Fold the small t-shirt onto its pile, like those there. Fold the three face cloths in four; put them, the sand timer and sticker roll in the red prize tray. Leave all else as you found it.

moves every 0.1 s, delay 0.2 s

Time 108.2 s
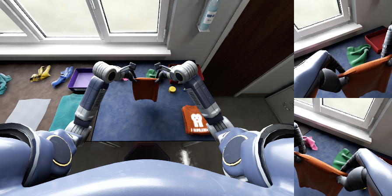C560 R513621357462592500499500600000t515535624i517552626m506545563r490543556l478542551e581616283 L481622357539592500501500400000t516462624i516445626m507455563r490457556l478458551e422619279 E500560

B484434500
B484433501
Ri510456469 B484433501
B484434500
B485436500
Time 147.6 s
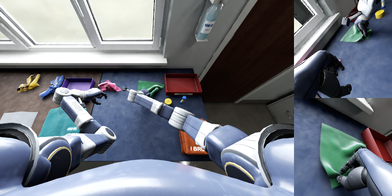C560 R491686362500600500552500585000t515536625i516552626m506544564r491541557l479541552e539615293 L422659342514599501437510423024t515480624i515426625m506457575r490460566l478461560e449626273 E500560

R498498462500493500500m500501499r500501499e517512479
R499499461499492500500e515512476
R500499462499491500500e515512473
R501499464500490500500e514511472
R502500467500489500500
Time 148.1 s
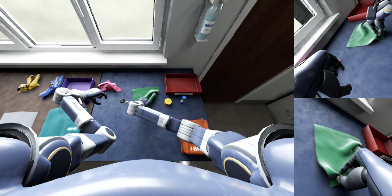C560 R489684341500600500540500591000t515536625i516552626m506545563r490542556l478542551e549623281 L421659343514599501437510423024t515480624i515426625m506457575r490460566l478461560e449626273 E500560

R505501471500488500500r500501500
R508501474500487500500
R510501475500487500500
R512501477500487500500
R514501479500487501500
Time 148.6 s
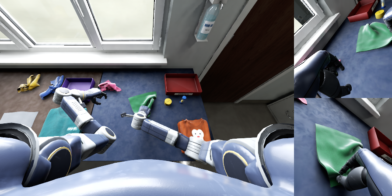C560 R491684325500600500520500598000t516536625i516552626m506545562r490543556l478542551e556628261 L421659343514599501437510423024t515480624i515426625m506457575r490460566l478461560e449626274 E500560

R516501482501488500500
R516502486501489499500
R514502490500491500500
R511501494500494500500
R508501496500496500500
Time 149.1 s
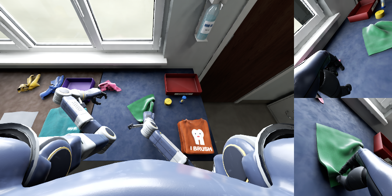C560 R499685315500600500497500600000t516536625i516553626m506545562r490543556l478542551e552626230 L422659343514599501437510423024t515480624i515426625m506457575r490460566l478461560e449626274 E500560

hold
hold
hold
hold
hold
hold
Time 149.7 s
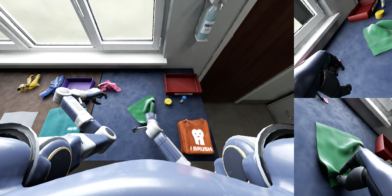C560 R502685313500600500490500599000t516536625i516553626m506545562r490543556l478542551e552624224 L421659343514599501437510423024t515480624i515426625m506457575r490460566l478461560e449626274 E500560

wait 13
L503499499500503501500
L506499498500505501500
L510500498501507501500
L514501498501509502500
L519503498501512503500
L522505497501514503500
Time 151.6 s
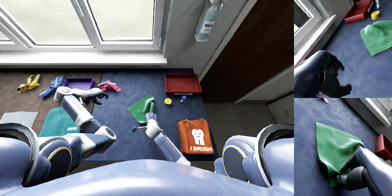C560 R502685313500600500490500600000t516536625i516553626m506545562r490543556l478542551e552624224 L424659343513599501431510428024t515480624i515426625m506457575r490460566l478461560e449626274 E500560

L525507497501515502500
L526508497501515502500
L526509497501515503500
L527510497501514503500
L528512497501514503500
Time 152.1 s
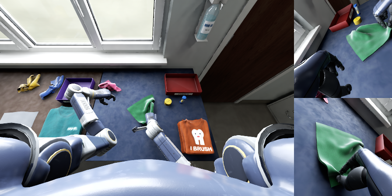C560 R502685313500600500490500599000t516536625i516553626m506545562r490543556l478542551e552624224 L436663342508600499415507448024t515480624i515426625m506457575r490460566l478461560e450626271 E500560

Ri510455469 L529513497501515503500
L529514498501515503500
L530515498501515502500
Rt505543475 L531516497501515502500
L531517497501514501500e507499502
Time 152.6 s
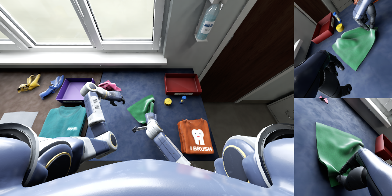C560 R502685313500600500490500599000t516536625i516553626m506545562r490543556l478542551e552624224 L450670341502600500403502474024t515480624i515426625m506457575r490460566l478461560e451627269 E500560

L528518498500512501500
L524517498500510500500
L518514498500507500500
L512509498500504500500
L506504499501502500500
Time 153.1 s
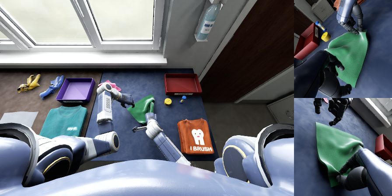C560 R502685313500600500490500600000t516536625i516553626m506545562r490543556l478542551e552624224 L466680340499600500400499499024t515480624i515426625m506457575r490460566l478461560e454626270 E500560

hold
hold
hold
hold
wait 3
L500502499
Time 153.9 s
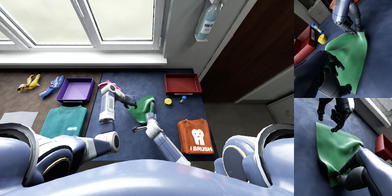C560 R502685313500600500490500599000t516536625i516553626m506545562r490543556l478542551e552624224 L469682340499600500400499503024t515480624i515426625m506457575r490460566l478461560e454626270 E500560

L500505499
L500510500500500499500
L500513500
L500511500
L500506500500500500500
Ri510455469 L500502499
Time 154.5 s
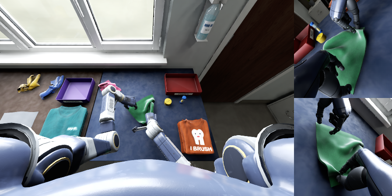C560 R502685313500600500490500599000t516536625i516553626m506545562r490543556l478542551e552624224 L469687340500600500400500503024t515480624i515426625m506457575r490460566l478461560e454626270 E500560

hold
hold
L500503499t501501501
L501504499i500500501
L500504499
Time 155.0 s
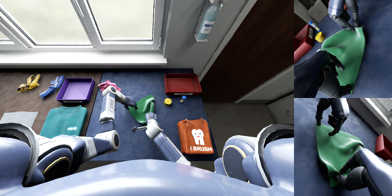C560 R502685313500600500490500599000t516536625i516553626m506545562r490543556l478542551e552624224 L469688340500600500400500503024t515480624i515426625m506457575r490460566l478461560e454626271 E500560

L500504498
hold
hold
L499506498499499501500t500497500i500503500
L499507497t500494500i500506500
L499508497
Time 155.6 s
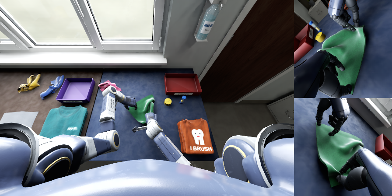C560 R502685313500600500490500599000t516536625i516553626m506545562r490543556l478542551e552624225 L469688340500600500400500503024t515481625i515427626m506457575r490460566l478461560e454626271 E500560

Lt500494500i500506500
Lt500494499i500501499
Lt500494499
Lt500494500
Li500499500
hold
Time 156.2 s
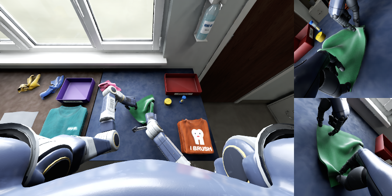C560 R502685313499600500490500599000t516537624i516553626m506545562r490543556l478542551e552624225 L469688341500600500400500502017t515474624i515428625m506457575r490460566l478461560e454626272 E500560

Lt501495500
Lt501494499i500499500
Lt501492498i501507499m500500499
Lt503476491i503523494m500500497r500500498l501500498
Lt505464483i505537486r500500497
Lt505465481i506537483m500500497l501500497
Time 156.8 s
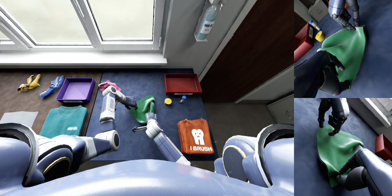C560 R502685313500600500490500600000t516537624i516553626m506545562r490543556l478542551e552624225 L469688341500600500400500502010t515468624i515428625m506457574r490460566l478461560e454626272 E500560

L498504498t504473485i504529486m500500497r500500497
Lt504473484m500500497r500500497l500500497
Lt504472484i505530485m500500497r500500497
Lt504471483i505531484m500500497r500500497l500500498
Lt504470482i505532483m500500497r500500497l500499498
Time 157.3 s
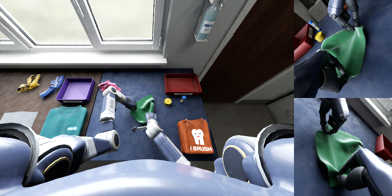C560 R501685313499600500490500600000t516537624i516553626m506545562r490543556l478542551e552624225 L469689340500600500400500502000t516455620i517440623m506456569r490460562l479461556e454626271 E500560

Lm500500497l500499498
Lt505469482i506533482m500500497r500499498l500499498
Ll500499498
Lt505469481m500499498r499499499
Lt505468481i507534481r499499499
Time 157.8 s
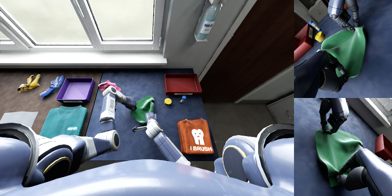C560 R502685313499600500490500600000t516537624i516553626m506545562r490543556l478542551e552624225 L469689340501600500400501502000t516455621i517441623m506456565r491460558l479459552e454626271 E500560

L499505499t505468480l500499499
L499503499m500499499r500499499
L498499500r500499499
L498493500r500498499
Ri510455469 L499488500500500501500t505468480i507535480
L500489498t505468480
L500493498
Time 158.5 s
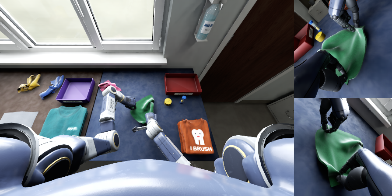C560 R502685313500600500490500600000t516537624i516553626m506545562r490543556l478542551e552624224 L469687340500600499400500502000t515454621i516441624m506455562r490458556l478458551e454626271 E500560

Lt505469481i507535479
Lt507474484
Lt502513506i498494502m500501503r500501502l501501502
Lt504509506i499498502m500502512r500503510l501503509
Lt504509505
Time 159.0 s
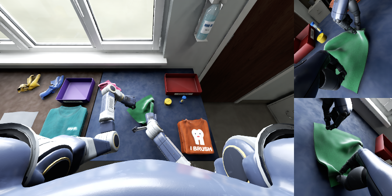C560 R502685313500600500490500599000t516537624i516553626m506545562r490543556l478542551e552624224 L469684340499600499400499502000t512447618i517444623m506455562r490457556l478458551e454626270 E500560

Li500503501
Li500504500
L501499499501501500500t500514501i499494500
L501499500t500522500i499485499
L501499500t500528500i499477500
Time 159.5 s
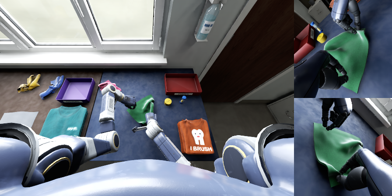C560 R502685313500600500490500599000t516537624i516553626m506545562r490543556l478542551e552624224 L469684340499600499400499502000t515457624i516443626m506457574r490460566l479461560e454626270 E500560

hold
hold
hold
hold
L501500496
